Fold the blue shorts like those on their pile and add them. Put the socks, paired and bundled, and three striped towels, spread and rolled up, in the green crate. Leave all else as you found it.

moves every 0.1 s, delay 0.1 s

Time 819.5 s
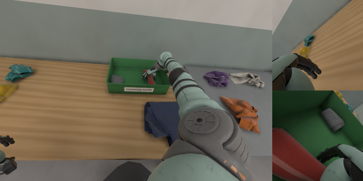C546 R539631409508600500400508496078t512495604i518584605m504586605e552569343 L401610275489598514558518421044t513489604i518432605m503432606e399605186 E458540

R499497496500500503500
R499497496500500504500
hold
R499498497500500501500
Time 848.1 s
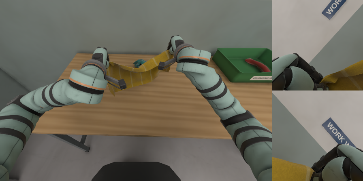C551 R537561360503575567502433575000t513532605i518544606m504545607e590589288 L470561338494574567507567426000t514471605i517459605m504461606e408576294 E500542

B485454535
B484449540
B483444543
B482440546
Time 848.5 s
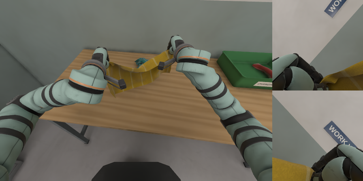C551 R536561360502575567502433574000t513532605i518544606m504545607e590589289 L470561338494574567507567426000t514471605i517459605m504461606e407576295 E500542

B482438548
B481435550
B480433551
B480432552
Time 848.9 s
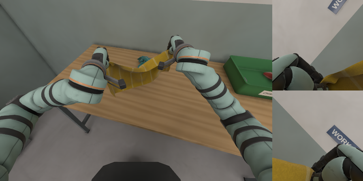C551 R536561360502575567502433574000t513532605i518544606m504545607e589589289 L470561338494574567507567426000t514471605i517459605m504461606e407576295 E500542

B480432552
B480433552
B481435551
B482437549
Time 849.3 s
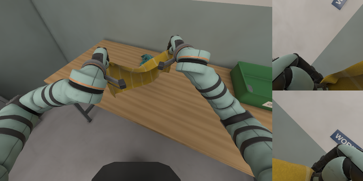C551 R536561360502574567502433574000t513532605i518544606m504545607e589589289 L469561338494574567507567426000t514471605i517459605m504461606e406576295 E500542

B482439546
B482443544
B484448541
B486452537
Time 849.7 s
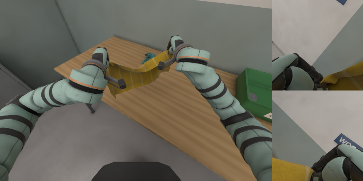C551 R536561360502575567502433575000t513532605i518544606m504545607e588588289 L469561338494574567507567426000t514471605i517459605m504461606e406576295 E500542

B487458532
B488464528
B490470523
B493477518
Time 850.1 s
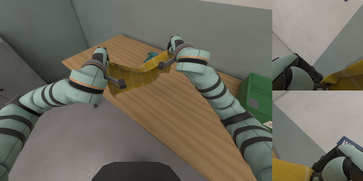C551 R536561360502575567502433575000t513532605i518544606m504545607e588588289 L469561338494574567507567426000t513471605i517459605m504460606e406576295 E500542

B495484513
B497491507
hold
hold
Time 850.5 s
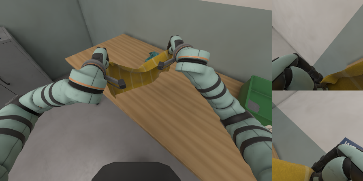C551 R536561360502575567502433574000t513532605i518544606m504545607e588589289 L469561338494574567507567426000t513471605i517459605m504460606e405576295 E500542

hold
hold
hold
hold
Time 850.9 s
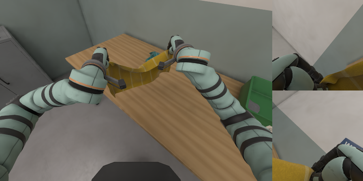C551 R536561360502575567502433575000t513532605i518544606m504545607e589588288 L470561338494574567507567426000t513471605i517459605m504460606e407576295 E500542

hold
hold
hold
hold
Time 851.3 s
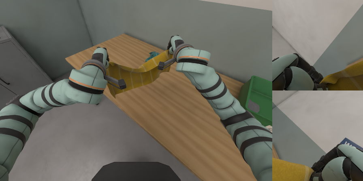C551 R536561360502575567502433574000t513532605i518544606m504545607e589588289 L469561338494574567507567426000t513471605i517459605m504460606e407576295 E500542

hold
hold
hold
hold
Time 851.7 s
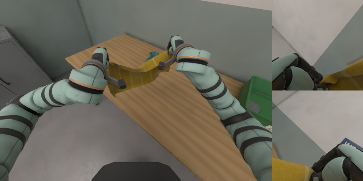C551 R536561360502575567502433574000t513532605i518544606m504545607e589588289 L469561338494574567507567426000t513471605i517459605m504460606e407576295 E500542

hold
hold
hold
hold
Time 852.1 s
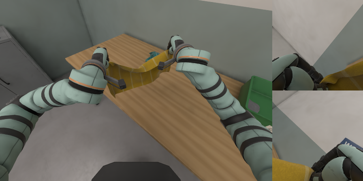C551 R536561360502575567502433574000t513532605i518544606m504545607e589588289 L469561338494574567507567426000t513471605i517459605m504460606e407576295 E500542

hold
hold
hold
R502499505 L502499503
